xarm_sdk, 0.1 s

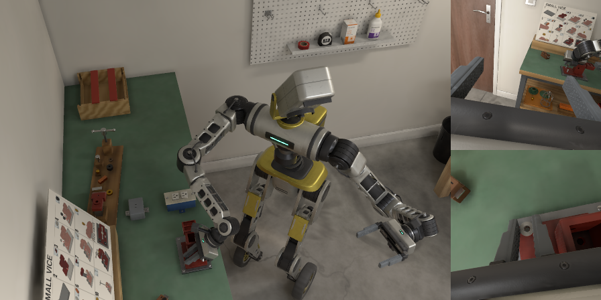R 573 -94 51, 50 -49 -71, -70 -72 1, 18. L 326 445 250, 82 -57 -7, -58 -81 -4, 110. Base. Camera 1241 494 1497, -59 -38 -71, -55 84 0
right.set_servo_cartesian([573.3, -93.9, 50.9, 179.5, -45.0, -43.7])
right.set_gripper_position(142)
left.set_servo_cartesian([326.3, 445.1, 250.2, -147.3, -85.2, -67.9])
left.set_gripper_position(850)
base.move(0.0, 0.0, 0.0)

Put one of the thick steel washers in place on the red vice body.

right.set_servo_cartesian([573.3, -93.9, 46.9, 179.6, -45.0, -43.8])
right.set_gripper_position(0)
left.set_servo_cartesian([326.4, 445.1, 250.4, -147.3, -85.2, -68.0])
